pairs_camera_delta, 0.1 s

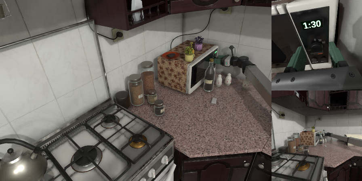R 647 -245 1517, -69 -22 69, 69 -49 53, 57. Camera 784, -11 -83 -55

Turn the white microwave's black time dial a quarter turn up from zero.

position x=+16 y=+5 z=-21
